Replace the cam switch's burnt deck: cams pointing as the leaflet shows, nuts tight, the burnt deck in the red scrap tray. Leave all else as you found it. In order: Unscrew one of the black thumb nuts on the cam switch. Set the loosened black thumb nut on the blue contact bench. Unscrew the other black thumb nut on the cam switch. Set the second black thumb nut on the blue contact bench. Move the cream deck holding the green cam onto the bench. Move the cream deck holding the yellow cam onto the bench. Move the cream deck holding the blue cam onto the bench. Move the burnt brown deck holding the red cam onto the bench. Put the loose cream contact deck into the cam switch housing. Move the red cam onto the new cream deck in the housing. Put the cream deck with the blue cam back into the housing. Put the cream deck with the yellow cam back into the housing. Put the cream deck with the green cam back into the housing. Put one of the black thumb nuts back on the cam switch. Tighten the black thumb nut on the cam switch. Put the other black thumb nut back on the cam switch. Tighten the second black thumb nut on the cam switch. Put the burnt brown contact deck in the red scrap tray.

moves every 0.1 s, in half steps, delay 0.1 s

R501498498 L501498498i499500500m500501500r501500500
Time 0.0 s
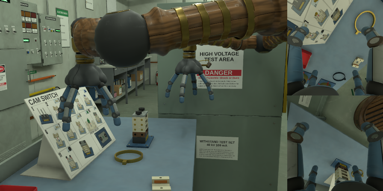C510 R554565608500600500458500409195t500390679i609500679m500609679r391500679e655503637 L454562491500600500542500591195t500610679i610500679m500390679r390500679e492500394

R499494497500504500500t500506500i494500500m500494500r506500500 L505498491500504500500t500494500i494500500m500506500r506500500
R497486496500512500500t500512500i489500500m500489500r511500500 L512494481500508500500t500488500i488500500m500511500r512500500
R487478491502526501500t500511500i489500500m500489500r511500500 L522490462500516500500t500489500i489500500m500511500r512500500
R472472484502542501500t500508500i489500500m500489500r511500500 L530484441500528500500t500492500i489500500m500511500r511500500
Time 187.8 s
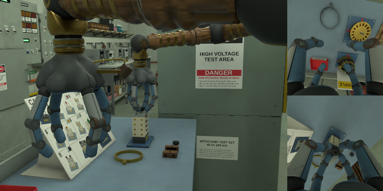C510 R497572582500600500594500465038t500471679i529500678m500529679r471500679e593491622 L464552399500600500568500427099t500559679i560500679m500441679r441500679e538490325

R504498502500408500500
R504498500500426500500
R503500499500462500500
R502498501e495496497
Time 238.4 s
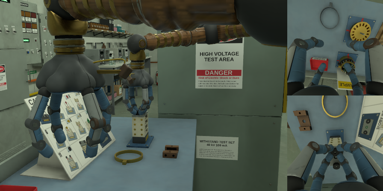C510 R494573565500600500458500591020t500481677i520500677m500521678r480500678e584491617 L464552399500600500568500427099t500559679i560500679m500441679r441500679e538490325

R502494501499596502500e496510495
R502494501499596502500t500510495i484502491m500482490
R502494501500596500500e496508495
R503494499502590501500
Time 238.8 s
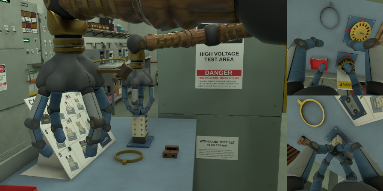C510 R494573565501600500530500596020t500481677i519500677m499521678r479500677e585494617 L464551399500600500568500427099t500559679i560500679m500441679r441500679e538490325

R503494499502556501500
hold
hold
hold
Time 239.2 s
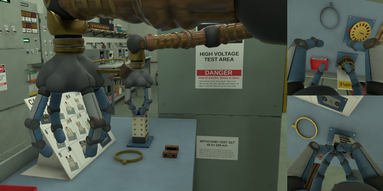C510 R494573565501600500567499574020t500481677i520500677m500521678r480500677e585495616 L464551399500600500568500427099t500559679i560500679m500441679r441500679e538490325

Rt500505498i491501496m500491496r509500496
R503494499499496502500t500501500i499500500m500499500r501500500
R503496499499482502500t500499500i501500500m500501500r499500500e495496497
R502496501500466500500t500498499i501500499m500501499r499500499
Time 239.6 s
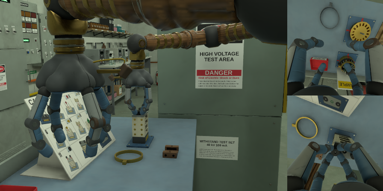C510 R494573565500600500565500576023t500480678i521501679m500523679r479501678e585495617 L464551399500600500568500427099t500559679i560500679m500441679r441500679e538490325

R504498502500440500500t500498499i501500499m500501499r498500499e493492496
R504498502500416500500t500497500i502499499m501502499r497500500
R504498502500406500500t500497500i504499499m501503499r496500500e495492497
R504500502500406500500i503499500
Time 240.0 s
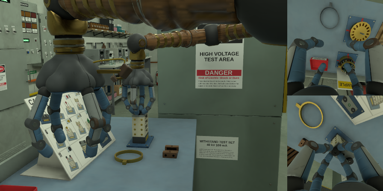C510 R494572565500600500519500598028t500477677i523500677m500525678r476500678e585493617 L464551399500600500568500427099t500559679i560500679m500441679r441500679e538490325

R504500502500408500500t500497500i503500500m500502500e496492498
R502498501500408500500t500497501i502500501m500502501r498500501
R502496501500408500500t500497502i502500501
R504498502498408499500t500498502r498500501e495494497
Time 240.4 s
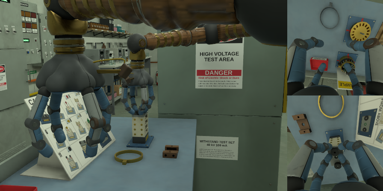C510 R494572565500600500450500587035t500474677i527500678m500528678r473500678e584491617 L464551399500600500568500427099t500559679i560500679m500441679r441500679e538490325

R504500502500408500500t500498501i502500501
R502498501500408500500e492496494
R503498499500408500500
R504500502500408500500e495492497
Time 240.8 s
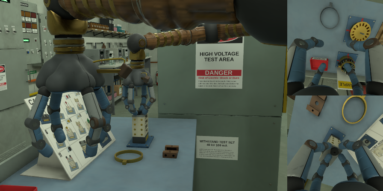C510 R494572565500600500406500534037t500471679i528500679m500528678r472500679e584490617 L464551399500600500568500427099t500559679i560500679m500441679r441500679e538490325

R504502502500408500500
R502496501500408500500
R502496501500408500500e494494495
R504498500500408500500
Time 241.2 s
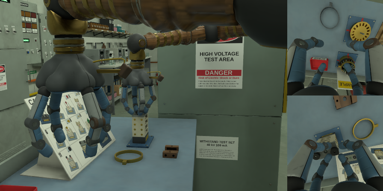C510 R494572565500600500406500465037t500471679i529500679m500528679r472500679e584489617 L464551399500600500568500427099t500559679i560500679m500441679r441500679e538491325

R503498499500408500500e494496495
R504500500500410500500
R502498501500410500500e496494498
R504500502500408500500
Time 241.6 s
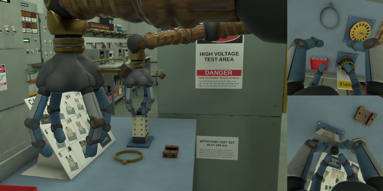C510 R494572565500600500451500413037t500471679i529500679m500528679r472500679e584488617 L464551399500600500568500427099t500559679i560500679m500441679r441500679e538489325

R502496501500408500500e496498495
R502496501500408500500
R504500502500408500500e495496497
R504502500499408502500
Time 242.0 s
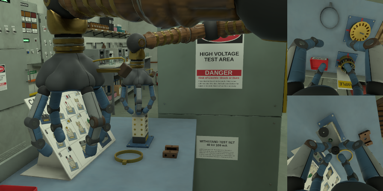C510 R494572565501600500519500402037t500471679i529500679m500528679r472500679e584486617 L464551399500600500568500427099t500559679i560500679m500441679r441500679e538489325

R502496501499408502500e497498496
R504496502500408500500
R504500502500408500500
R504502500500408500500e495502497
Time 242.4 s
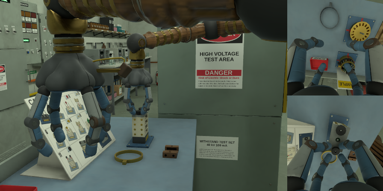C510 R494572565501600500578499437037t500471679i529500679m500528679r472500679e584485617 L464551399500600500568500427099t500559679i560500679m500441679r441500679e538489325

R502496501499408502500
R503496499499408502500e496496495
R502496501500408500500
R504500502500412500500
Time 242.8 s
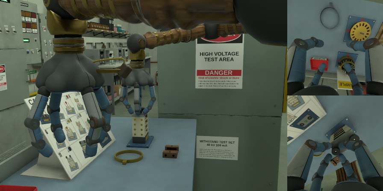C510 R494572565500600500600500503037t500471679i529500679m500528679r472500679e584485617 L464551399500600500568500427099t500559679i560500679m500441679r441500679e538490325

R504502500500444500500
R502498501499480502500
Re496496498
R504498502
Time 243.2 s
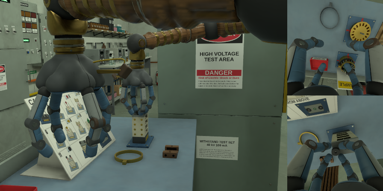C510 R494572565500600500593500537037t500471679i529500679m500528679r472500679e584486617 L464551399500600500568500427099t500559679i560500679m500441679r441500679e538489325

hold
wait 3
R504500502
hold
hold
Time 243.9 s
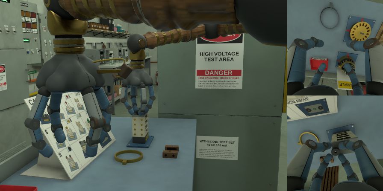C510 R494572565500600500593500536037t500471679i529500679m500528679r472500679e584485617 L464551399500600500568500427099t500559679i560500679m500441679r441500679e538490325

hold
Rt500505500i495500500m500496500r504500500
R502498501500502500500
R502498501500506500500t500505500i495500500m500495500r505500500
R504498502500510500500t500505500i495500500m500495500r505500500
R504500500500520500500i496500500m500495500r505500500
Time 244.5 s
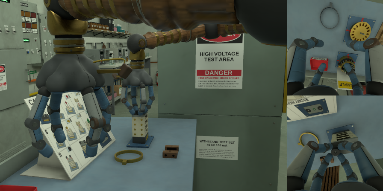C510 R494572565500600500594500534029t500476679i524500679m500525679r475500679e584485617 L464551399500600500568500427099t500559679i560500679m500441679r441500679e538490325

R503500499500536500500t500502498i497500498m500497498r503500498
R503498499500562500500t500506496i490500494m500491494r509500494e494504495
R502498501500584500500t500511493i483501490m499484490r515499491
R502498501502594501500t500512494i481502489m499482490r516499491e495502497
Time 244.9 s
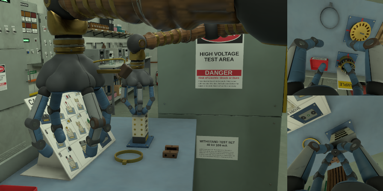C510 R494573565501600500600500506023t500479678i522499678m501522678r479501678e584485617 L464551399500600500568500427099t500559679i560500679m500441679r441500679e538490325

R504496500502596501500t500510494
R503496499500594500500e497502496
R503496499500594500500
R503496499500596500500i482503490m498484491e495502497
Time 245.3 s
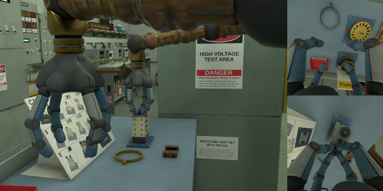C510 R494573565500600500579500439021t500480677i521499678m501521677r480500677e584486617 L464551399500600500568500427099t500559679i560500679m500441679r441500679e538490325

R503496499499596502500
R503496499500596500500e497506496
R503496499500596500500
R503496499500596500500e492506494
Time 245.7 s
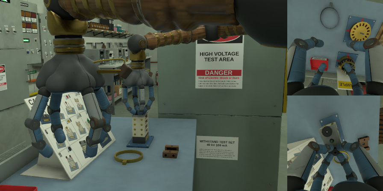C510 R494573565500600500518500402021t500480677i521499678m501520677r480500677e584487617 L464551399500600500568500427099t500559679i560500679m500441679r441500679e538490325

R503494499500596500500e496502498
R503496499500596500500
R503496499500596500500e494508495
R503496499499596502500
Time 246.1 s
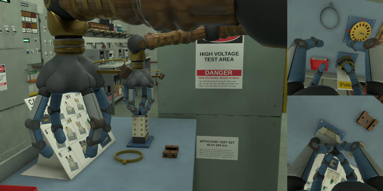C510 R494573565500600501447501415021t500480677i520499677m500520677r480500677e584488617 L464552399500600500568500427099t500559679i560500679m500441679r441500679e538491325

R503496499499596502500i483504490r515499492e494506495
R500494500500594500500
R500496500500594500500e492506494
R502496501499596502500
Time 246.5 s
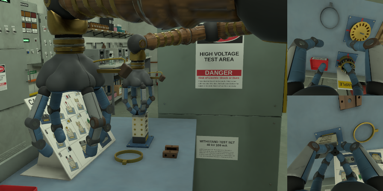C510 R494573565500600501404501471021t500480677i520499677m500520677r480500677e584489617 L464551399500600500568500427099t500559679i560500679m500441679r441500679e538489325

R502494501499596502500e498506499
R502494501499596502500
R502494501500596500500e494508495
R502494501500596500500e494506495
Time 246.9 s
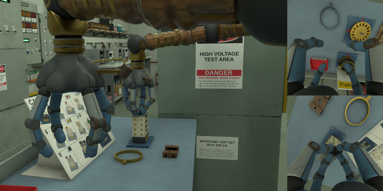C510 R494573565500600500409500542021t500480677i520499677m499520677r480499677e584490617 L464552399500600500568500427099t500559679i560500679m500441679r441500679e538490325

R502496501499596502500e496504498
R502494501499596502500
R502494501500596500500e497510496
R502496501500596500500
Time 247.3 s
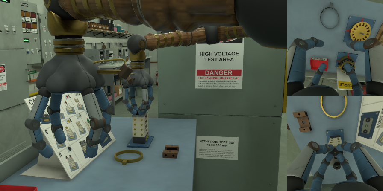C510 R494573565500600500461500592021t500480677i520499677m499520677r480500677e584491617 L464552399500600500568500427099t500559679i560500679m500441679r441500679e538491325

R503494499499596502500e496508495
R503494499499596502500
R502496501500594500500e496510495
R502494501502582501500
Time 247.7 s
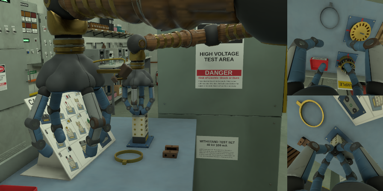C510 R494573565500600500533500594021t500480677i520500677m499521677r480500677e585494617 L464551399500600500568500427099t500559679i560500679m500441679r441500679e538490325

R503494499502548501500
hold
hold
Rt500509496i485503492m500485492r514499492
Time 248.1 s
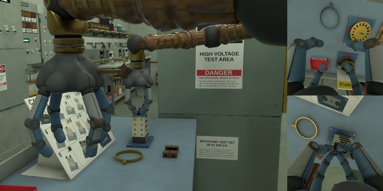C510 R494573565501600500567500575021t500480677i520500677m499521677r480500677e585495617 L464551399500600500568500427099t500559679i560500679m500441679r441500679e538490325

R502494501499494502500t500504498i493501497m500493497r507499497
R502494501499482502500t500499500i500499500m500501500r499500500e495494497
R502496501500466500500i501500500
R502496501500440500500t500498499i501500499m500501499r499500499e495490497
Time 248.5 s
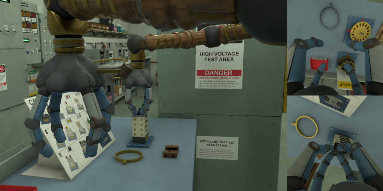C510 R494573565500600500562500579023t500480678i521500678m499522678r479500678e585494617 L464551399500600500568500427099t500559679i560500679m500441679r441500679e538490325

R504498502500416500500i502500499m501501499r499500499
R504498502500404500500t500497500i503499499m501502499r497500499e496492498
R504498500500404500500m501502499
R504498502500404500500r498501500e496492498
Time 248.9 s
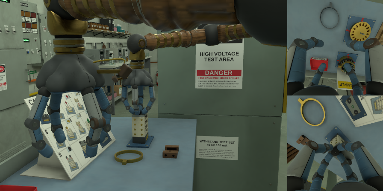C510 R494572565500600500509500600028t500477677i523500677m499524677r476499677e584492617 L464551399500600500568500427099t500559679i560500679m500441679r441500679e538490325

R504500502500404500500t500498501i503500501m500502501r498501501
R502498501500404500500t500497501r498500501e494496495
R503498499500404500500t500496501i503500501m501502501r498500501
R504500502500404500500t500497501i502500501m501502501r498500501e496490498
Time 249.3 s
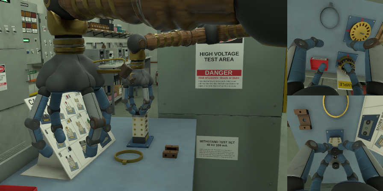C510 R494572565500600500440500580033t500474678i526500678m499527678r473500678e584491617 L464551399500600500568500427099t500559679i560500679m500441679r441500679e538490325

R504502502500404500500
R502496501500404500500
R502496501500404500500e492498494
R504498502500404500500
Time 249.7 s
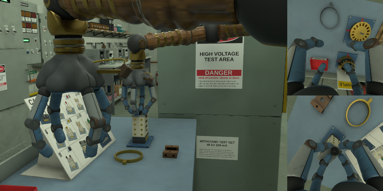C510 R494572565500600500402500519037t500472679i528500678m500528679r472500679e584490617 L464551399500600500568500427099t500559679i560500679m500441679r441500679e538490325

R504500502500406500500e495492497
R504500500500408500500
R503496499500408500500e492498494
R502496501500408500500
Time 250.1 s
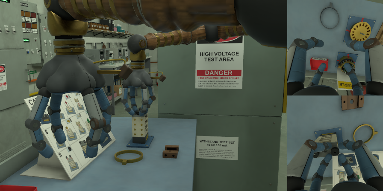C510 R494573565500600500414500449037t500472679i528500678m500528679r472500679e584488617 L464552399500600500568500427099t500559679i560500679m500441679r441500679e538491325

R504500502500408500500e493496496
R504502500500408500500
R502496501500408500500e496496495
R502496501500408500500
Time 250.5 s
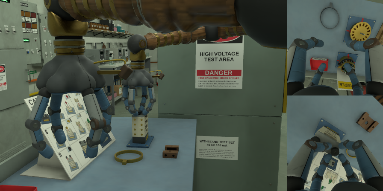C510 R494573565500600500467500406037t500472679i528500678m500528679r472500679e584488617 L464552399500600500568500427099t500559679i560500679m500441679r441500679e538491325

R504500502500408500500e495496497
R504502500500410500500
R502496501499410502500e496496498
R502496501499408502500
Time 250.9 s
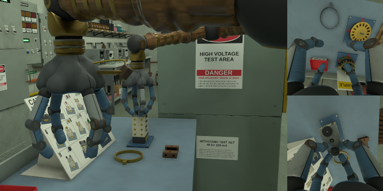C510 R494573565500600500536500407037t500472679i528500678m500528679r472500679e584487617 L464552399500600500568500427099t500559679i560500679m500441679r441500679e538491325

R504498502500408500500
R504498500500408500500e492502494
R502498501500408500500
R502500501499408502500e495496497
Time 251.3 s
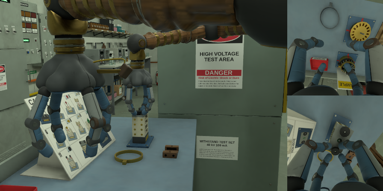C510 R494572565500600500588499452037t500472679i528500678m500528679r472500679e584486617 L464551399500600500568500427099t500559679i560500679m500441679r441500679e538490325

R504502500499408502500
R504496502500408500500e496498495
R504496502500426500500
R504500502500464500500
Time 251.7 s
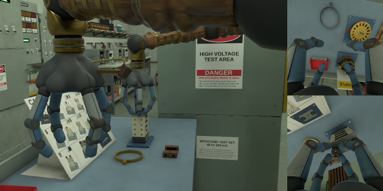C510 R494572565500600500598500520037t500472679i528500678m500528679r472500679e584485617 L464551399500600500568500427099t500559679i560500679m500441679r441500679e538490325

hold
R502496501499500502500
hold
hold
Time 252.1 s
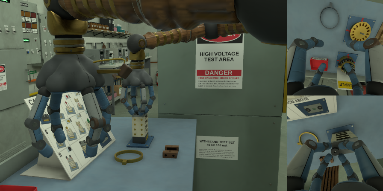C510 R494572565500600500593500536037t500472679i528500678m500528679r472500679e584485617 L464551399500600500568500427099t500559679i560500679m500441679r441500679e538490325

Rt500505500i496500500m500496500r504500500
R502500501500502500500
R502500501500506500500t500505500i496500500m500495500r505500500
R503498499500510500500t500505500i496500500m500495500r505500500
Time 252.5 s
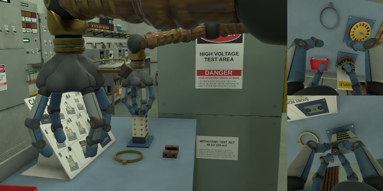C510 R494572565500600500594500535031t500475679i526500679m500526679r474500679e584485617 L464551399500600500568500427099t500559679i560500679m500441679r441500679e538490325

R504498500500520500500i496500500m500495500r505500500
R504498502500536500500t500501499i498500499m500497499r502500499e493500496
R502498501500562500500t500505496i492501495m499492495r508500495
R502498501500584500500t500510494i485501491m499485491r514500491e496502495
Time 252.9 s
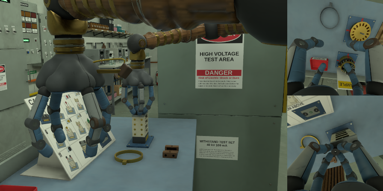C510 R494573565500600500598500519024t500479679i523499679m501522679r479500679e584485617 L464551399500600500568500427099t500559679i560500679m500441679r441500679e538491325

R502496501500594500500t500513493i482501490m499482489r518499490
R503496499502596501500t500511494r517499491e494504495
R503496499502596501500
R503496499500594500500m498483491r516498491e495502497
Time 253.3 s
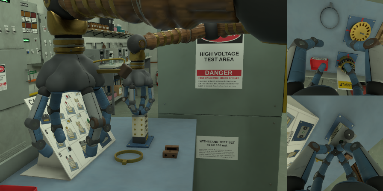C510 R494573565500600500588500453020t500481677i521499677m501521677r481501677e584486617 L464551399500600500568500427099t500559679i560500679m500441679r441500679e538490325

R503494499500596500500
R503494499500596500500e496504495
R503496499499596502500
R503496499499596502500e494504495
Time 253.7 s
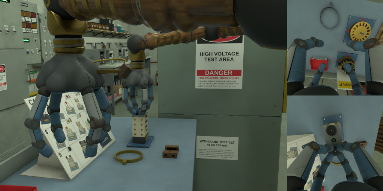C510 R494573565500600500535500406020t500480677i521499677m501520677r481500677e584486617 L464551399500600500568500427099t500559679i560500679m500441679r441500679e538490325

R503494499500596500500
R503496499500594500500e493502496
R503496499500594500500
R503494499500596500500e494508495
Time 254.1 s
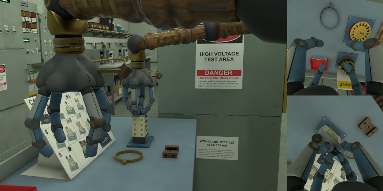C510 R494573565500600501464500407020t500480677i521499677m501520677r481500677e584487617 L464552399500600500568500427099t500559679i560500679m500441679r441500679e538490325

R502496501497596501500e494506495
R503496499499596502500
R503494499500596500500t500512493i484502491m497485491r516499491e494506495
R503496499500596500500
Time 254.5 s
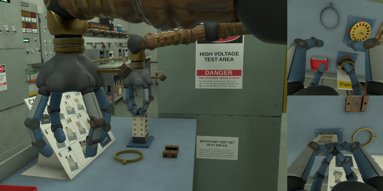C510 R494573565500600500411500455020t500480678i520499677m501520677r480500677e584488617 L464551399500600500568500427099t500559679i560500679m500441679r441500679e538490325

R503496499499596502500e498506499
R503494499499596502500
R502494501500594500500e494508495
R502494501500594500500
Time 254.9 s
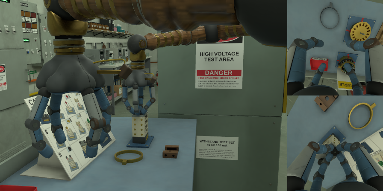C510 R494573565500600500403500526020t500480677i520500677m499520677r480499678e584490617 L464552399500600500568500427099t500559679i560500679m500441679r441500679e538490325

R502494501499596502500e498506499
R502494501499596502500
R502494501500596500500e496508495
R502494501500596500500
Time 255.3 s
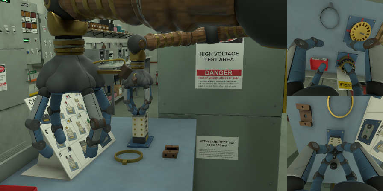C510 R494573565500600500445500583021t500480677i520500677m499520677r480499678e584491617 L464552399500600500568500427099t500559679i560500679m500441679r441500679e538491325

R503494499499596502500i485500492m500484491r517499490e496506495
R503494499499596502500
R502494501500596500500e494508495
R502494501500596500500
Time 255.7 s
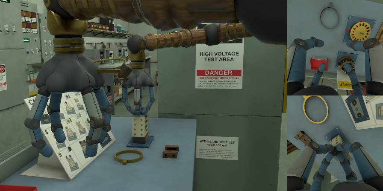C510 R494573565500600500515500599020t500480677i520500677m500520678r480500677e585493617 L464551399500600500568500427099t500559679i560500679m500441679r441500679e538490325

R503494499502582501500e494506495
R503494499502546501500
hold
R502494501499502502500
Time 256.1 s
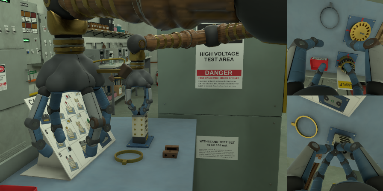C510 R494573565501600500566499575020t500480677i520499677m500520678r480500677e585494617 L464551399500600500568500427099t500559679i560500679m500441679r441500679e538490325

hold
hold
R502494501500498500500t500507496i490500494m499489494r511498494
R502494501500494500500t500502499i497500499m500497499r503500499
